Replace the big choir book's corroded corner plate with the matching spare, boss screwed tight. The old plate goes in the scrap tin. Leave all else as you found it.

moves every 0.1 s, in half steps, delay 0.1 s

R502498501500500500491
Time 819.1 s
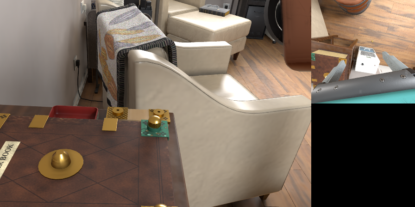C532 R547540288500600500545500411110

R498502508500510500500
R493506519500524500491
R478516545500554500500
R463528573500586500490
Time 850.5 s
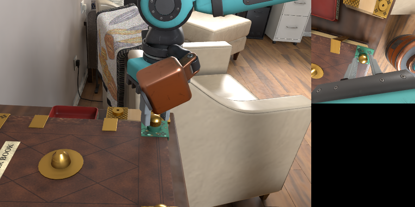C532 R503584371500600500590500543034

R503498499502638501500
R502498498502636500500
R502498500502636502500
R502498500500636502500
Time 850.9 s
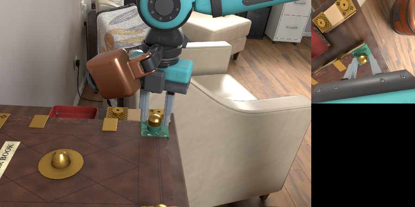C532 R504584371501600500594499466034

R503498501501638502500
R502498499501638502500
R503498500501638501500
R503498499500636500500
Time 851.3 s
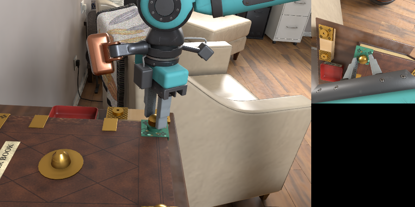C532 R503584371500600500542500409034

R503496499500636500500
R502496498500636500500
R502498498502638500500
R502498500502638500500
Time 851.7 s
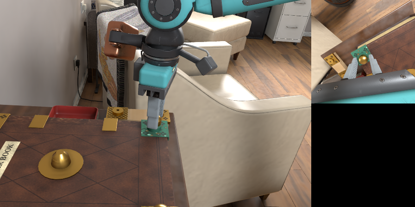C532 R504584371500600499466500406034

R502498499502630499500
R502498499500592500500
R503498500500550500500
hold
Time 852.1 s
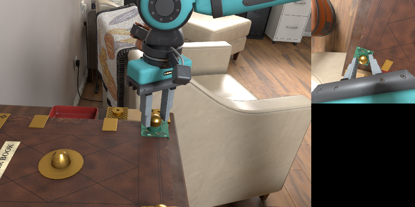C532 R503585371500600500415500447034

R503496499500504500466
hold
hold
hold
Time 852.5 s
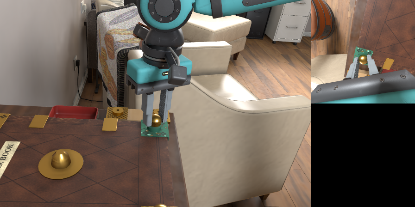C532 R503585371500600500413500451024

R503496499502492501500
R503496499500458500500
R503496499500416500500
R503496499500384500500
R503494500500372500500
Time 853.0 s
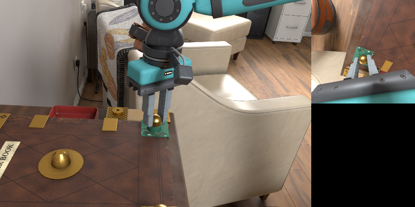C532 R503585371500600500424500435024

R503494500500370500500
R502494499500368500500
R502494499500368500500
R502494500500368500500
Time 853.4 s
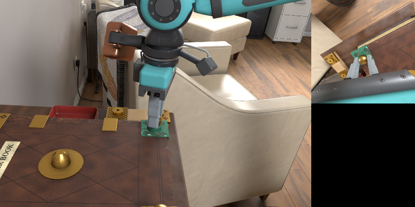C532 R503585371500600500487500401024

R502494498500368500500
R502494499500368500500
R503492499498368499500
R503492500497368500500
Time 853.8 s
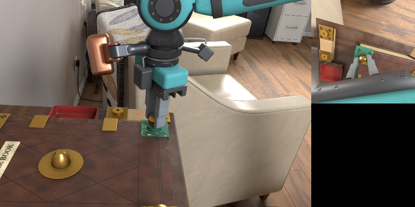C532 R503585371500600501559500419024

R503492497497368500500
R503492498500368500500
R504492499500368500500
R504492497500368500500
